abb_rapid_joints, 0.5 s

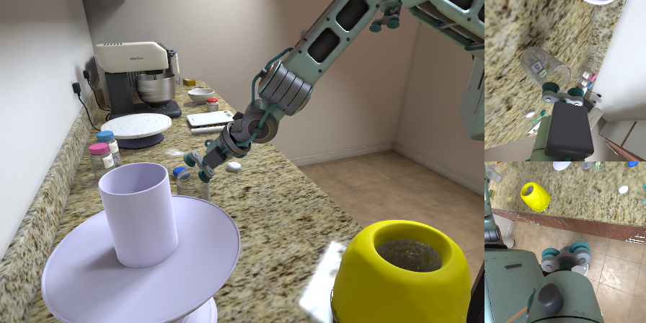R joints 140 37 81 121 37 -37 138, 379 -14 1335, 2 63 -77, 94 -28 -21, 40. L joints 127 16 -26 91 -22 16 82, 680 507 1073, 76 14 -64, 63 12 77, 0. Torso joints 769. Camera 313 994 1384, 41 -80 -44, -89 -45 -2
T_ROB_R: MoveAbsJ [140.3,37.4,80.8,121.4,37.0,-37.3,137.7], vmax, fine, tool0;
T_ROB_R: g_MoveTo 40.0;
T_ROB_L: MoveAbsJ [126.7,16.4,-25.7,90.9,-21.6,15.6,81.6], vmax, fine, tool0;
T_ROB_L: g_MoveTo 0.0;
Set_torso [768.7];

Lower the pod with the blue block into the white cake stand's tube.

T_ROB_R: MoveAbsJ [140.3,37.5,80.8,121.5,37.0,-37.3,137.7], vmax, fine, tool0;
T_ROB_L: MoveAbsJ [126.8,16.6,-25.7,91.5,-21.8,17.3,81.1], vmax, fine, tool0;
